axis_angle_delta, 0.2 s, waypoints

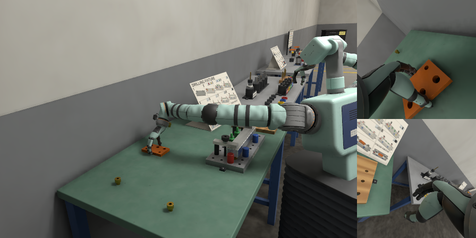R 479 -318 227, 1 0 -100, 98 -18 1, 40, tips 13 13 104, 20 66 105, 5 66 105. L 556 615 14, 0 0 -100, 47 -88 0, 68, tips 13 1 106, 20 -79 105, 5 -80 105. Base. Camera -514 1066 589, 82 -45 -34, -49 -87 -4

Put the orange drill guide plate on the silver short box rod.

right position: 0.0 0.0 0.0; gripper: 4.0; thumb: 0.0 0.0 0.0; index: 0.0 0.0 0.0; middle: 0.0 0.0 0.0
left position: 0.1 -0.1 0.3; gripper: 5.3; thumb: 0.2 -4.1 -0.4; index: -0.1 2.2 0.0; middle: 0.0 2.3 -0.4
base: 0.0 0.0 0.0
